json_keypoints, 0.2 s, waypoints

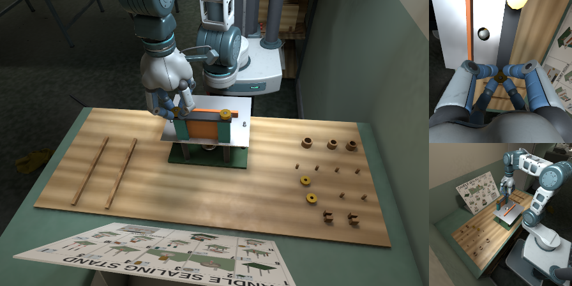R 497 -117 1080, 0 0 -100, 78 -63 0, 20, tips 0 -19 157, 19 0 157, 0 19 157, -19 0 157. Base. Camera 927 31 1500, -61 -9 -78, -7 100 -6
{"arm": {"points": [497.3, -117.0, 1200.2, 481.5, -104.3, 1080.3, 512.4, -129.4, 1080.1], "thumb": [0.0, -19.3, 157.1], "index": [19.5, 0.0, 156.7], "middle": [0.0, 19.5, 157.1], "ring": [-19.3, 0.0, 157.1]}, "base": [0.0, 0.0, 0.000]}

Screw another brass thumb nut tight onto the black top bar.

{"arm": {"points": [497.5, -117.1, 1199.9, 479.4, -102.4, 1080.0, 514.6, -131.4, 1079.8], "thumb": [0.0, -23.3, 157.0], "index": [23.5, 0.0, 156.7], "middle": [0.0, 23.5, 157.1], "ring": [-23.3, 0.0, 157.0]}}
